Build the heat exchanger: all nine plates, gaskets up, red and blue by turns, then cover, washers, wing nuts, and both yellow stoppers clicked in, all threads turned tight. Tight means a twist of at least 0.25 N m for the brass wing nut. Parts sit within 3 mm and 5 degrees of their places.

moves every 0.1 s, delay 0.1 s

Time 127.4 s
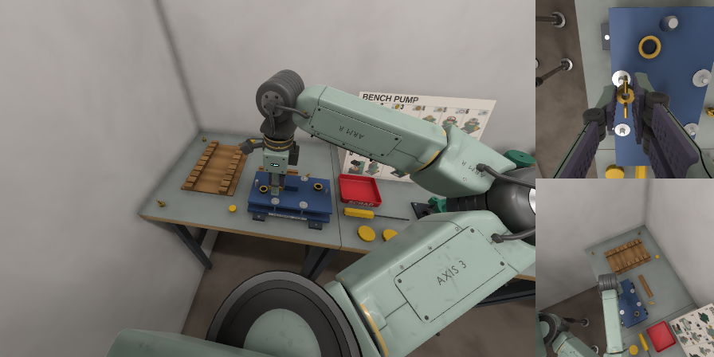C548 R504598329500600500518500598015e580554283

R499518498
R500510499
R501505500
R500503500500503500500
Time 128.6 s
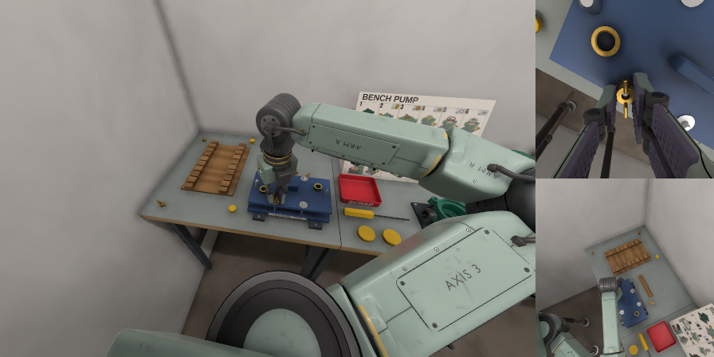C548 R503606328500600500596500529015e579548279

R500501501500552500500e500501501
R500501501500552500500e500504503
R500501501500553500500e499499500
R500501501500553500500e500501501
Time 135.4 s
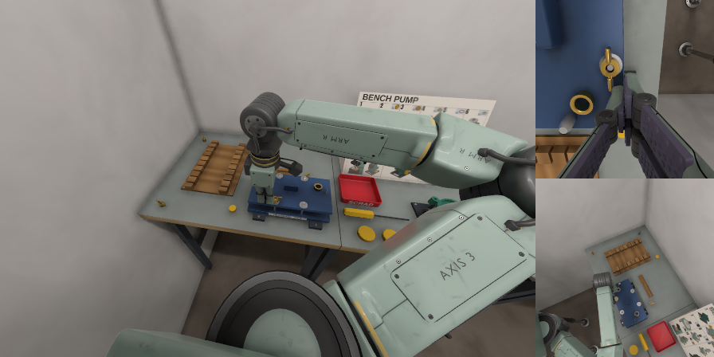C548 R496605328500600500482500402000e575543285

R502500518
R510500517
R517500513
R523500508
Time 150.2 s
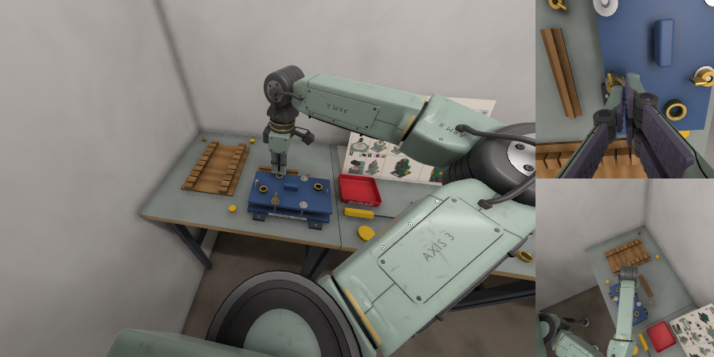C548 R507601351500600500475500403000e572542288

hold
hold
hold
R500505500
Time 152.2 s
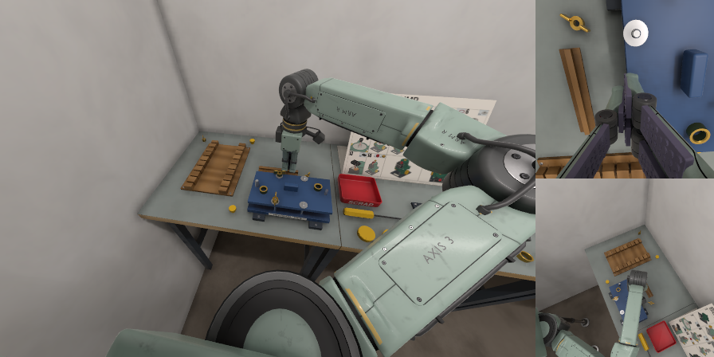C548 R516604356500600500475500403000e574546288

R495500482
R487500486
R480500490
R476500496
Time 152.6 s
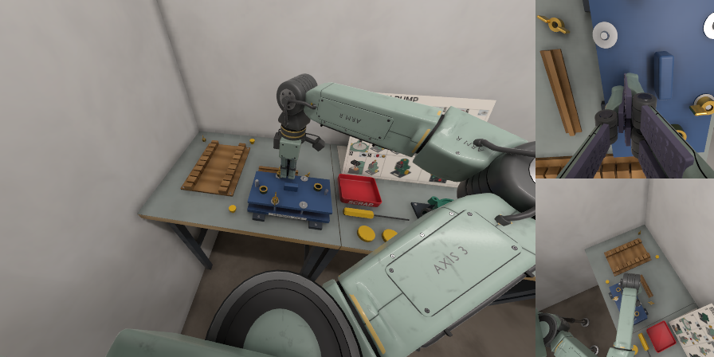C548 R513605349500600500475500403000e576544283

R475500502e490499518
R476500508e490508525
R478500513e491515527
R484501517e490511523
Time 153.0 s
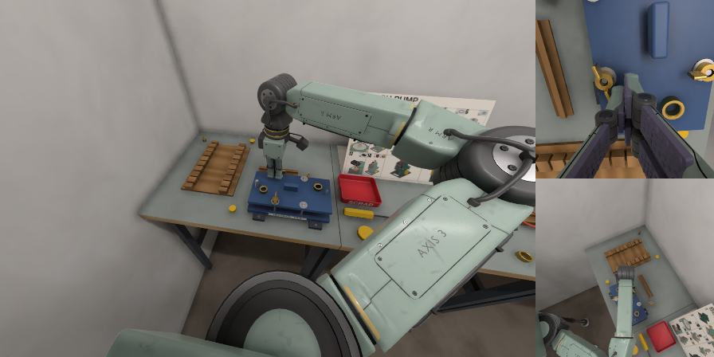C548 R502605352500600500475500403000e571547294

R492501518e490505517
R500500518e494503510
R507500517
R515500513
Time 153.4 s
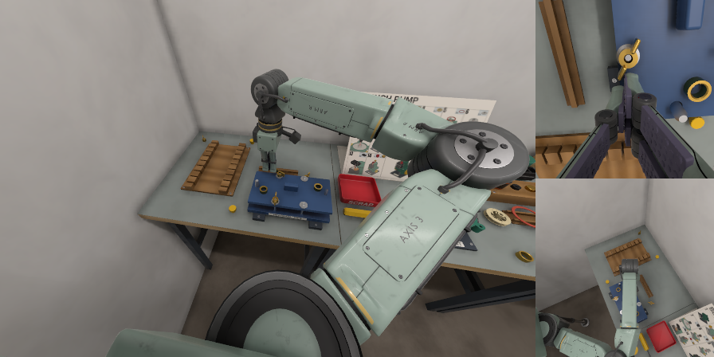C548 R500605358500600499475499403000e568548299

R521500509
R525500502
R527500497
R525500490
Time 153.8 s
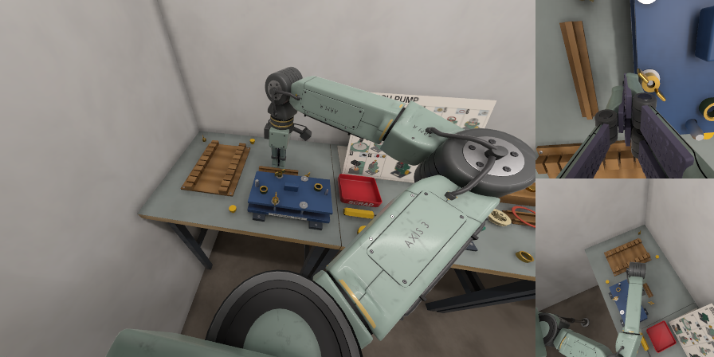C548 R511605360500600500475500403000e572549294

R519500486
R513500483
R507500482
R499500482
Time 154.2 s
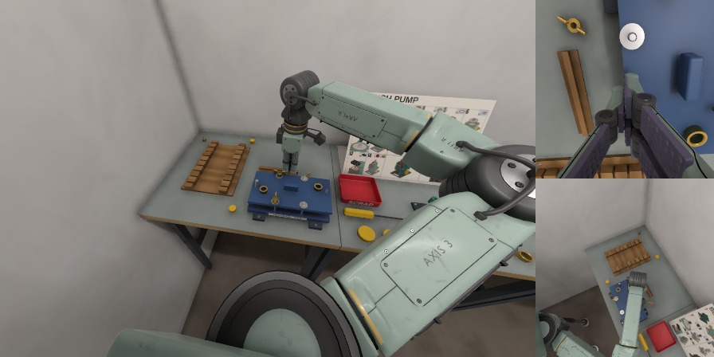C548 R517605354500600501475500403000e577549286

R491500483
R483500487e498499503
R478500493e494498510
R475501499e490497516
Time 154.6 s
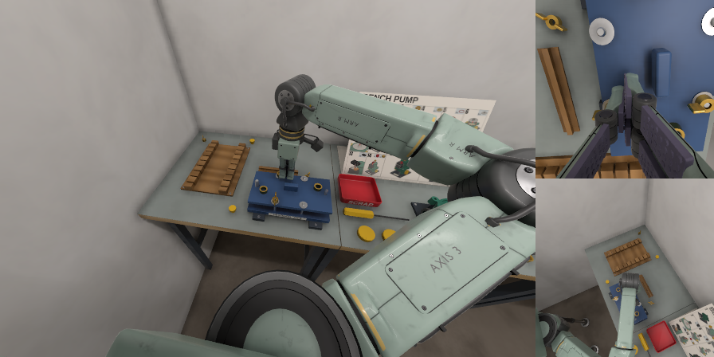C548 R512605349500600500475500403000e577549285

R474500505e487496520
R477500511e486498522
R480500515
R488501517
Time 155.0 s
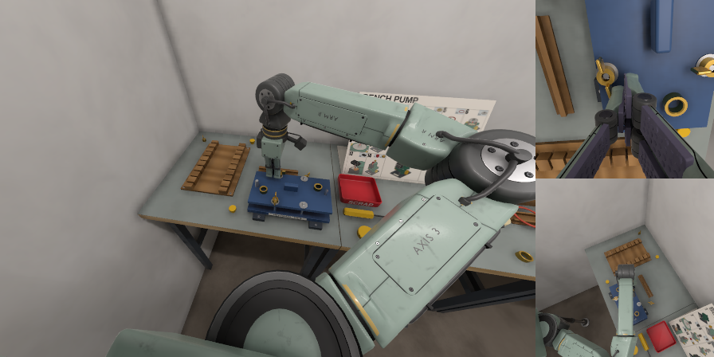C548 R501605352500600500475500403000e571547295

R495500519
R504500518
R511500516
R518500511
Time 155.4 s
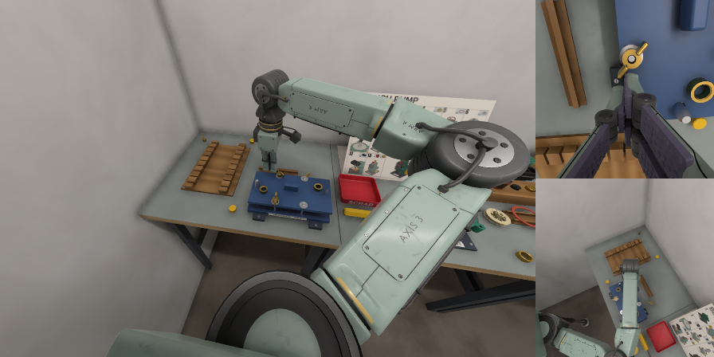C548 R501605359500600499475499403000e568548299

R523500506
R526500500
R526500494
R522500488
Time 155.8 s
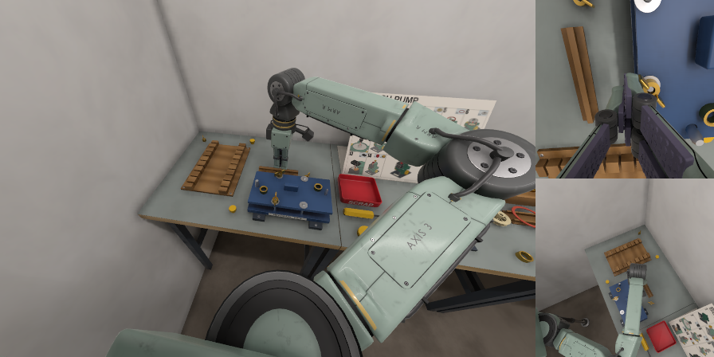C548 R512605360500600500475500403000e573549293

R517500485
R510501482e510503484
R503500481
R495500482
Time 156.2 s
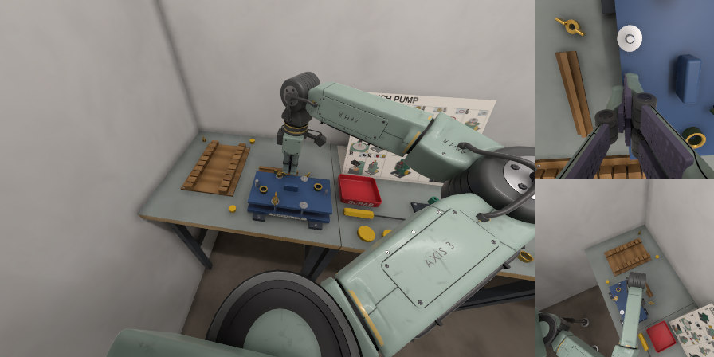C548 R517605353500600500475500403000e577550286

R488500485
R481500490
R476500496
R474500502
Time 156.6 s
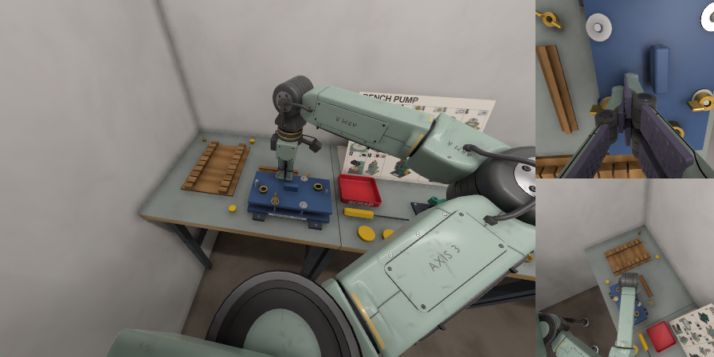C548 R509605349500600500475500403000e575548287

R476501507
R478500513
R483500517
R491500519
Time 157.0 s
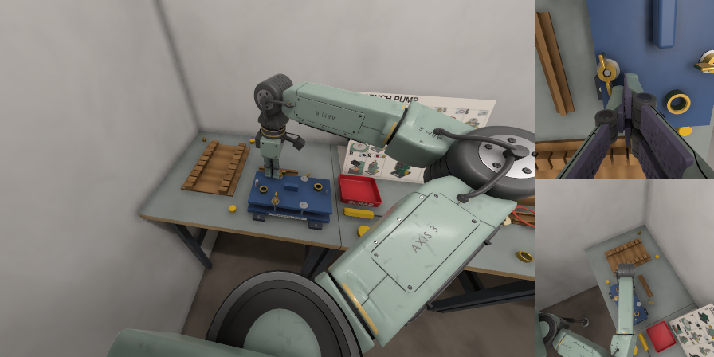C548 R500605353500600500475500403000e570546296

R499500518
R508500516
R513500514e502506501
R511500508e503505499
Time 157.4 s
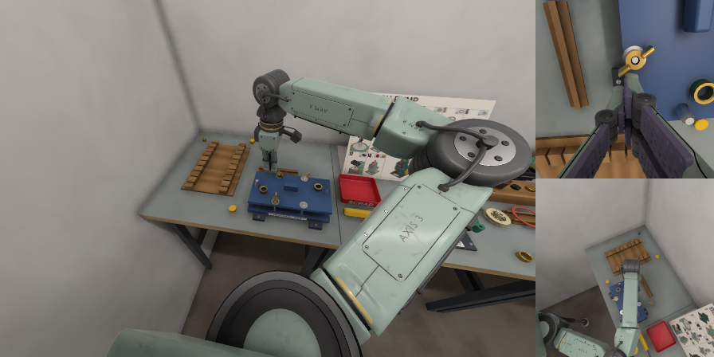C548 R502605360500600499475499403000e568548299

hold
R501500501
hold
R501499500
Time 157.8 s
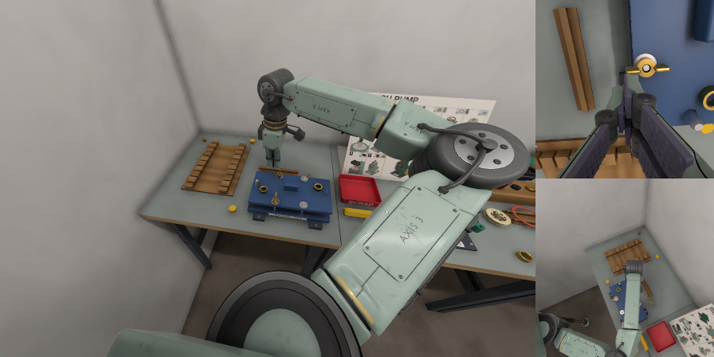C548 R503605361500600500475500403000e569548299

R501493499
R502486500500499500510
R508483502500492500507
R518485505500483499515
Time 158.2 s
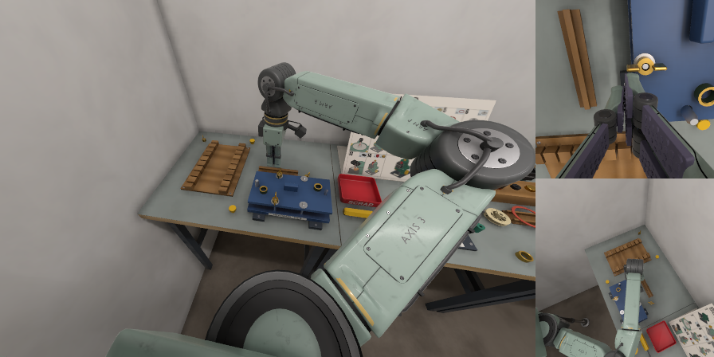C548 R505601361500600500480500402005e569547298

R533491508500471500500
R544498511500460500521
R552505513500453500500
R550513513500454499509
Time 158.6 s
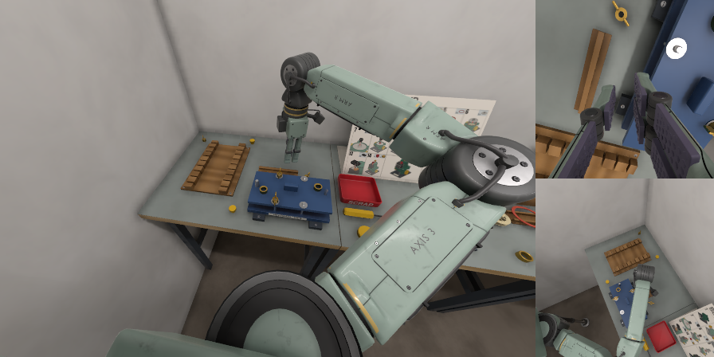C548 R519598365500600500525500403023e572551294

R540527510500463499500
R527539507500475499500e511530495
R514539504500486500500
R507534502500492500500
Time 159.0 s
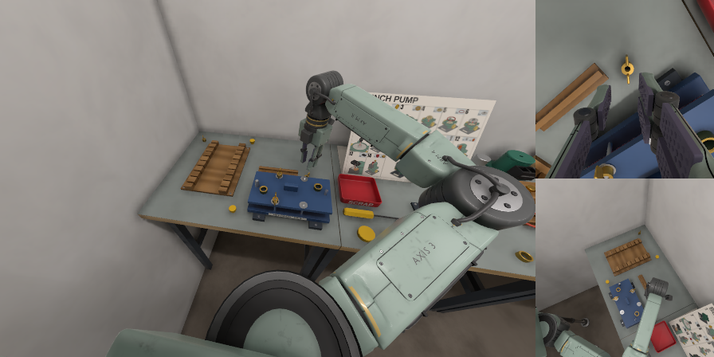C548 R535613369500600499568500427028e579565291

R502521501
R501511500
R500504500
hold
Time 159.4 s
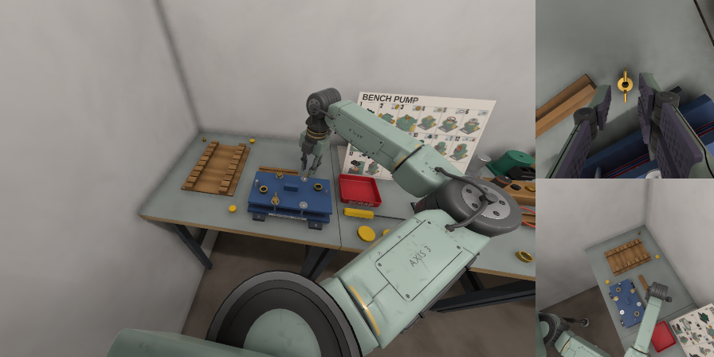C548 R536619369500600500570500429028e579568291

hold
R499507500
R499515500
R499519500
